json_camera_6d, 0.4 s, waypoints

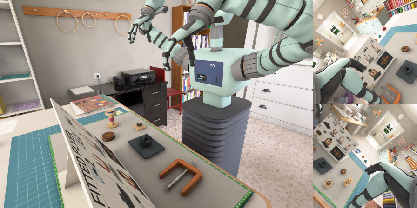R -71 -299 749, 3 93 37, -80 24 -55, 81, tips 13 -10 103, 18 89 104, 3 90 105. L 66 -110 447, 3 92 40, 88 -21 42, 76, tips 13 5 104, 18 -83 105, 3 -84 105. Base. Camera 426, -3 -93 -37
{"right": {"position": [-0.071, -0.299, 0.749], "rotation": [0.597, 0.281, -0.751, -0.801, 0.243, -0.547], "gripper": 0.081, "thumb": [0.013, -0.010, 0.103], "index": [0.018, 0.089, 0.104], "middle": [0.003, 0.090, 0.105]}, "left": {"position": [0.066, -0.110, 0.447], "rotation": [-0.472, -0.334, 0.816, 0.881, -0.215, 0.421], "gripper": 0.076, "thumb": [0.013, 0.005, 0.104], "index": [0.018, -0.083, 0.105], "middle": [0.003, -0.084, 0.105]}, "base": [0.000, 0.000, 0.000]}

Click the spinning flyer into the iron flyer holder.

{"right": {"position": [-0.071, -0.299, 0.749], "rotation": [0.598, 0.280, -0.751, -0.801, 0.244, -0.547], "gripper": 0.081, "thumb": [0.013, -0.010, 0.103], "index": [0.018, 0.089, 0.104], "middle": [0.003, 0.090, 0.105]}, "left": {"position": [0.077, -0.039, 0.452], "rotation": [-0.203, -0.416, 0.887, 0.978, -0.134, 0.161], "gripper": 0.039, "thumb": [0.013, -0.015, 0.105], "index": [0.018, -0.063, 0.106], "middle": [0.003, -0.064, 0.105]}, "base": [0.000, 0.000, 0.000]}
